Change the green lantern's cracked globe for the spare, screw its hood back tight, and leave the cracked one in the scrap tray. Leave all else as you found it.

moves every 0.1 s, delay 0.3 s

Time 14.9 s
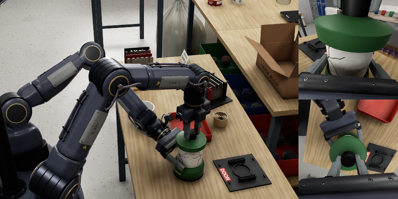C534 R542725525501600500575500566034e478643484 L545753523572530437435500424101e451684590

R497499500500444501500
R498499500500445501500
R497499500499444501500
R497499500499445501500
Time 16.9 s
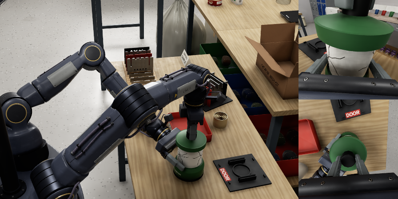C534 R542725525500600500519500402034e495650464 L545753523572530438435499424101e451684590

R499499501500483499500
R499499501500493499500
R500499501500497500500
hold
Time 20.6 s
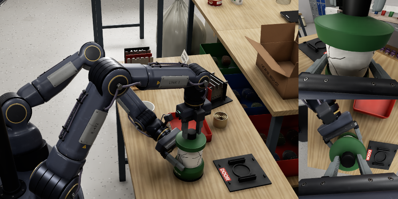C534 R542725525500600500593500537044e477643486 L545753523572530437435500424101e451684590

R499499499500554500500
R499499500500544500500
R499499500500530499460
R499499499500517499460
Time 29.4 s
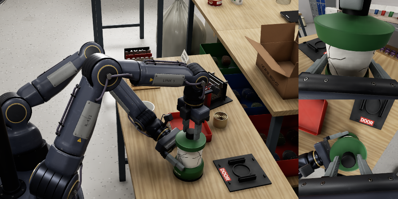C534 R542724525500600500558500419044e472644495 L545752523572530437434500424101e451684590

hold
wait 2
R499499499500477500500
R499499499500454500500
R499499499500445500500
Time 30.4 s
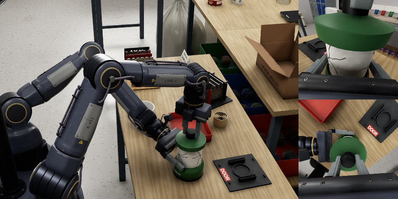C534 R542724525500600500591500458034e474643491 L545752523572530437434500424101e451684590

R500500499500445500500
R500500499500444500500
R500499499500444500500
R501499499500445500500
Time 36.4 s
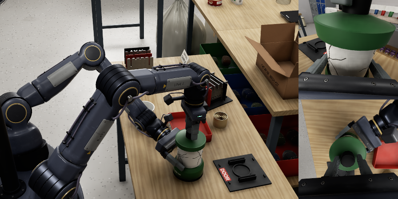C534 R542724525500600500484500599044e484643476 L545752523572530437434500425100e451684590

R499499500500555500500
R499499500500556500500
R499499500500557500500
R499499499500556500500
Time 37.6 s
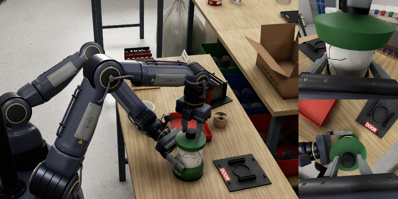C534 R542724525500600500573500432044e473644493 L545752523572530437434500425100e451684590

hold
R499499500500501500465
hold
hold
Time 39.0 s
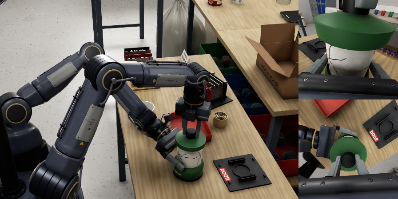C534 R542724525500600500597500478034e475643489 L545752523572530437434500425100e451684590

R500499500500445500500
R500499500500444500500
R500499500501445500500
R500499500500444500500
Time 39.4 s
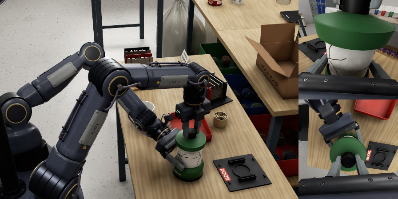C534 R541724525500600500582500557034e479643483 L545752523572530437434499424100e451684590

R500499500500445500500
R500499500500444500500
R500499500500445500500
R500499501500443500500
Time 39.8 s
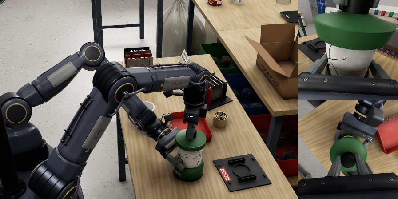C534 R541724525500600500512500599034e482643478 L545752523572530437435499424100e451684590

R500499501500445500500
R500499501500444500500
R500499501500445500500
R500499501500445500500
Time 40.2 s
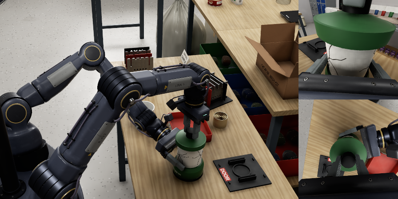C534 R541724525500600500435500576034e486644474 L545752523572530437435499424100e451684590

R499499501500444500500
R499499501501443500500
R499499501501443500500
R499499501500445500500
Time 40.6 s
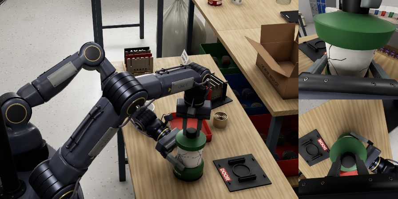C534 R542724525499600500400499502034e489646470 L545752523572530437435499424100e451684590

R499499501500444500500
R499499501500444500500
R499499501500445500500
R499499501500445500500
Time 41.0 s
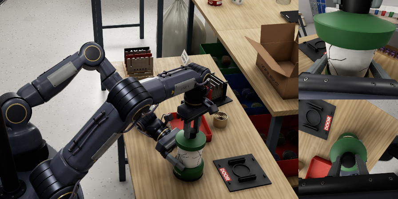C534 R542724525500600499431499427034e492648467 L545752523572530437435499424100e451684590

R499499500500444500500
R499499500500446500500
R499499500501456500500
R499499500501469500500
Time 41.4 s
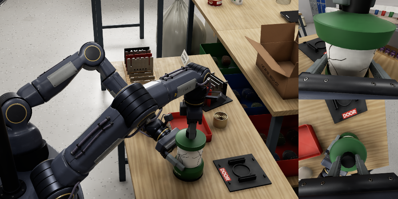C534 R542724525500600499509499400034e496650464 L545752523572530437435500424100e451684590

R499497500500483500500
R499496500500492500500
hold
hold
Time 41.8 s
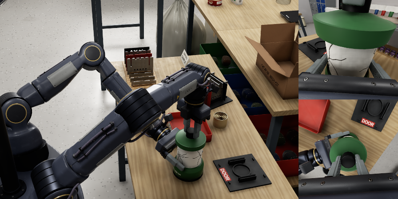C534 R542724525500600500567500426034e498652461 L545752523572530437434500424100e451684590

hold
R499490500
R498481498 L499500500500500500510
R492475490500502500500
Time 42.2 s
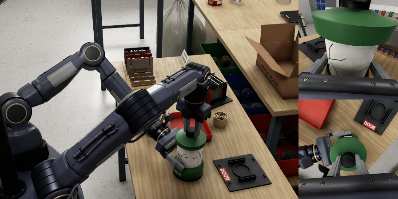C534 R542723525500600500573500431034e498652461 L545752523572530437434500425100e451684590

R485476479500505500500 L499499500
R477484467500509500500 L498496500502500502500
R472495459500511500500 L498492500505500505500
R470498456499511500500 L497487500508500508500
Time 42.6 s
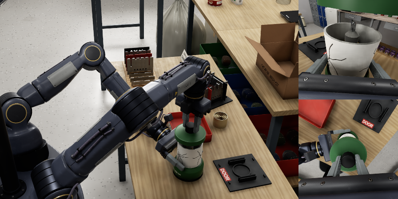C534 R540715522500600500571500430034e496650459 L545752523572530437434500425100e451684590

R469499455499511500500 L496484501510500511492
R470499456500511500500 L497485501511500513500
R472499459500511500500 L500488499511500513500
R478499468500509501500 L501490498511500513500
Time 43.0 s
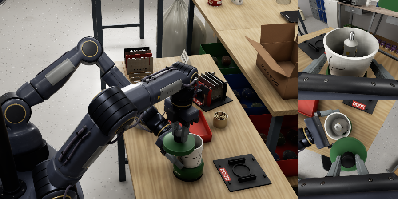C534 R528713505500600500559500419034e483641446 L544749523569541440434500425110e450677586

R486499480500505501500 L501492499511499513500
R492499490499502500500 L501493500510499513500
L501493499509499512500
L500495500508499509500
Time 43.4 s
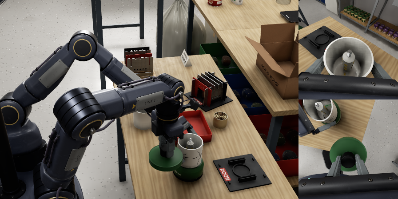C534 R518713489500600500547500412034e466635435 L544744523558563449434500425102e449659564

L499496500506500505500
L499498500503500503500
hold
hold
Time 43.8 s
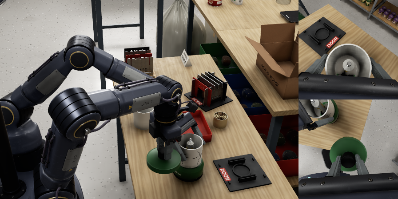C534 R517713487500600499546499411034e463634434 L545741522548577458434500425102e449656544

L499499501499500499481
hold
hold
L498499500500500500500
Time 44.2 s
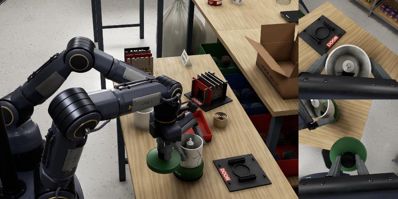C534 R517713488500600499546499411034e463634434 L545741522546579459434500425102e450656542

hold
L499499500
hold
hold
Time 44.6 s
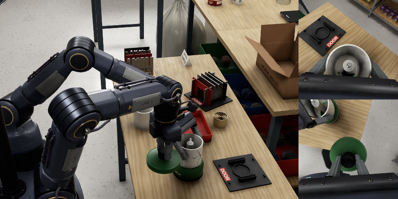C534 R517713488500600499546499411034e463634434 L545741522547578459434500425088e450656542

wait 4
L498499501
hold
hold
hold
L498491501
L498481501
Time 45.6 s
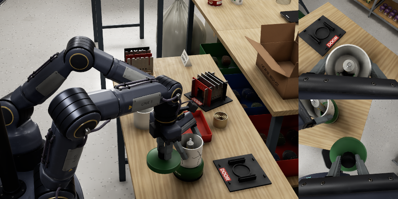C534 R517713488500600499546499411034e463634434 L545741522547578459434500425088e450656542

L499468500
L499460500
L499453500
L499452505
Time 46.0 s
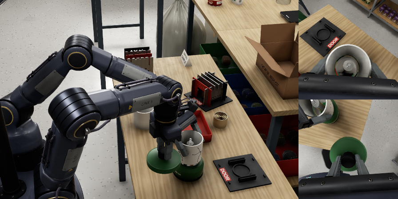C534 R517713488500600499546499411034e463634434 L545736522547578459434500425088e448654542

L500462519500499500500
L502476535500498500500
L503494545500498500500
L503505549500497500500
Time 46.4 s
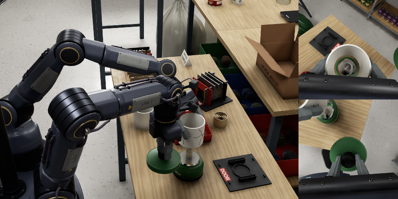C534 R517713487500600499546499411034e463634434 L545717524547578459434500424088e443649540

L503517546
L503524544500498499500
L503528543500497499500
L502529541
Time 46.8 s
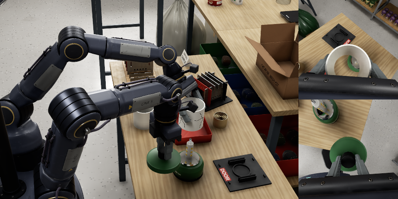C534 R517713488500600499546499411034e463634434 L547715543548579461437500422088e444650548

L502528540500498500500
L502528541500498500500
L503527540500497500500
L502525537
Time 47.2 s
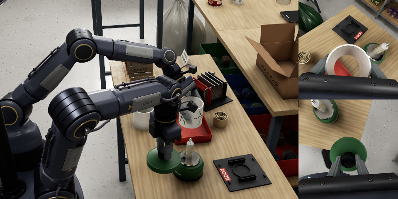C534 R517713488500600499546499411034e463634434 L549728561549578462439500420088e448656558

L501519527e509520512
L500513519500499499500
L500505509
hold
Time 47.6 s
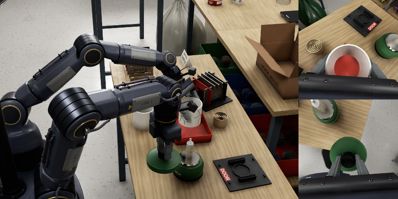C534 R517713488500600499546499411034e463634434 L550740578550578464442499419088e453666568

hold
hold
hold
R499499500 L499506500
L499515500
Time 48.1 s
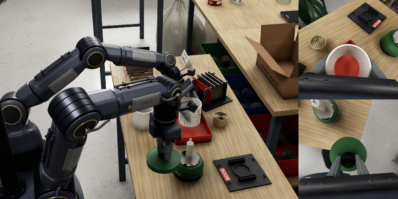C534 R517713488500600499546499411034e463634434 L551742581551578464443500418088e454669570

L499521500
L498521499
L498517500
L499511500
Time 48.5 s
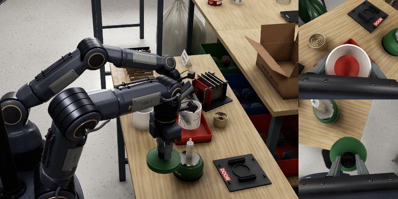C534 R517713488500600499546499411034e463634434 L551747581551578464443500418088e455671570

L499507500
L499505500
L499502500
L499500500
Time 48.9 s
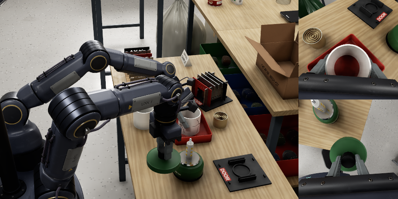C534 R517713488500600499546499411034e463634434 L551754581551578464443500418088e456674571

hold
hold
L498499500500500500516
hold
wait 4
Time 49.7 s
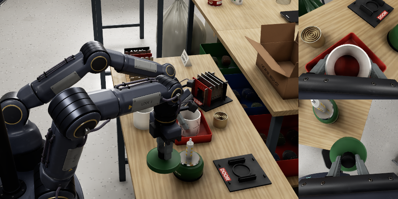C534 R517713488500600499546499411034e463634434 L550755581551578464443500418088e457675572

hold
hold
L499494500
L499484500
L498470500
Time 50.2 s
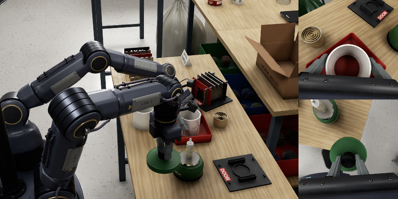C534 R517713488500600499546499411034e463634434 L551755581551578464443500418104e457675572

L496460500
L485461503500501500506
L468475508500502500500
L455491512500503500500
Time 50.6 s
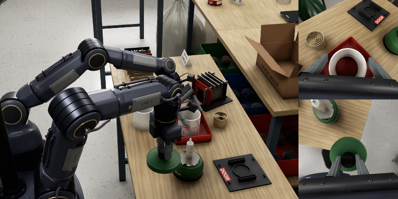C534 R517713488500600499546499411034e463634434 L550746581551578464443500418104e455672571

L450500513500503500500
L449503513500503501500
L450504513500503501500
L450505513500504500500
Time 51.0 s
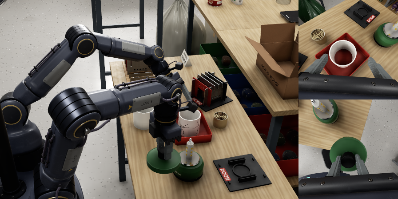C534 R517713488500600499546499411034e463634434 L536738585550578463440500420107e446659572

L453504512500504500500
L459503511e481490506
L470502507500502501500
L482502504
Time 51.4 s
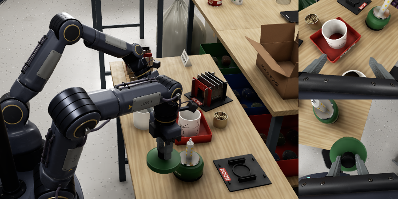C534 R517713488500600499546499411034e463634434 L515740591548578461436501423110e433651577

L492501502
hold
hold
hold
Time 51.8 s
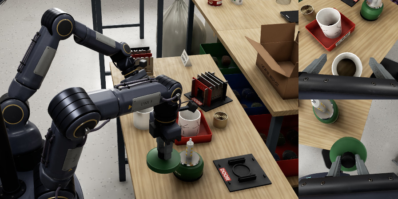C534 R517713488500600499546499411034e463634434 L504741594547578460435500424110e426647580

L499508500
L498519501500500500488
L498527501
L499529500
L499525499
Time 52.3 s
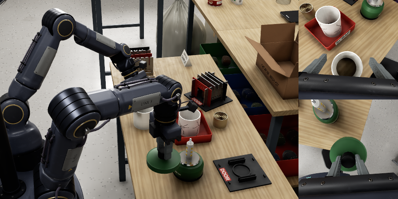C534 R517713488500600499546499411034e463634434 L504743594547579460435500424110e427648580

L499518500
L499508500
L499502500
hold
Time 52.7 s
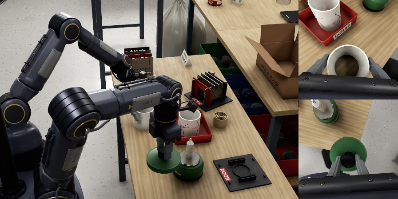C534 R517713488500600499546499411034e463634434 L504755594547579459435500424098e431653584

L499499499500500499486
hold
L499499500500500500500
hold
hold
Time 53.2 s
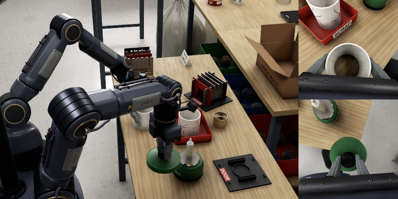C534 R517713488500600499546499411034e463634434 L503756594547578459435500424098e432654585

hold
L499489499500500500496
L500478497
L507471486
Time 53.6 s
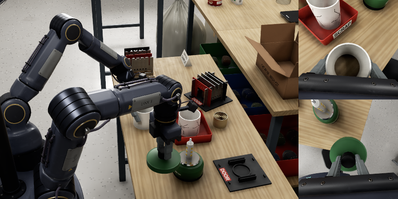C534 R517713488500600499546499411034e463634434 L503756594547578459435500424087e432654585

L514469474
L519470466
L521471462
L521472462
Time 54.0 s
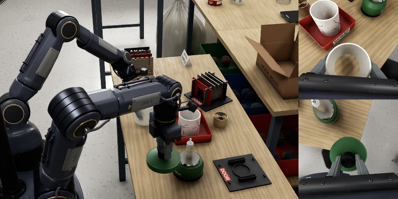C534 R517713488500600499546499411034e463634434 L506747590547578459435500424087e429650582

L521472461
L521472461
L521472462
L520473462
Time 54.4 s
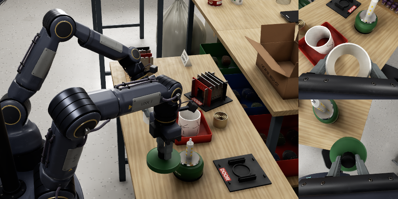C534 R517713488500600499546499411034e463634434 L515735574547579459435500424087e429645572

L521473462e507498475
L521474462
L522474461
L522479459
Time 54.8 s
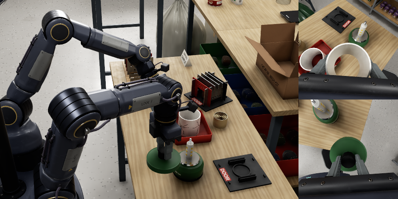C534 R517713488500600499546499411034e463634434 L525723557547579459435500424087e430642561

L523484458
L523493458
L521498462
L516501470
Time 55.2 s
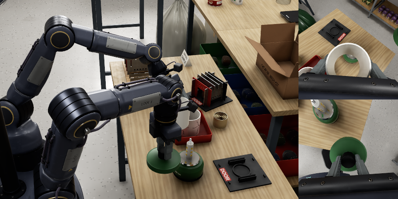C534 R517713488500600499546499411034e463634434 L535714539547579459434500424087e433642551

L510500480
L504500490
hold
hold
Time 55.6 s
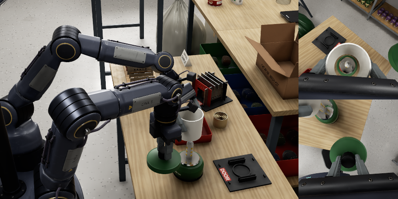C534 R517713487500600499546499411034e463634434 L544713524547579460434500424087e440646542

hold
hold
L498507501
L498518501
L499530500
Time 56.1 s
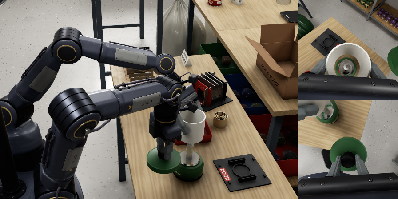C534 R517713488500600499546499411034e463634434 L544714523547578459435500424087e441647541

L499537500
L498538500
L498534501
L498524501
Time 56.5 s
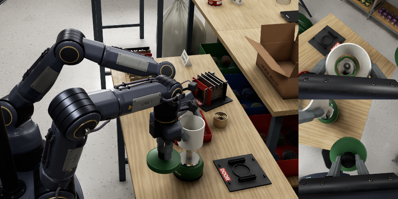C534 R517713488500600499546499411034e463634434 L544723523547578459435500424087e443649541

L498516501
L499509500
L499508500
L498508500
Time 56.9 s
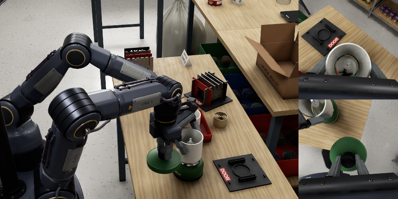C534 R517713488500600499546499411034e463634434 L544737523547578459435500424087e447653543

L498507501
L498504501
hold
hold
